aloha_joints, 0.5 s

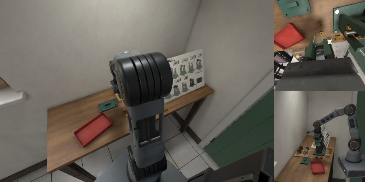R joints 26 6 119 -1 56 -8, 385 -162 934, -1 0 -100, -31 -95 1, 24. Torso joints 414. Base. Head -45 46. Camera -4 109 1443, 49 -49 -72, -71 -70 0
[0.456, 0.104, 2.077, -0.012, 0.970, -0.135, 0.25, 0.414, 0.000, 0.000, 0.000, -0.790, 0.801]

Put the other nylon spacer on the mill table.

[0.341, 0.330, 2.193, -0.006, 0.618, -0.022, 0.00, 0.414, 0.000, 0.000, 0.000, -0.789, 0.801]
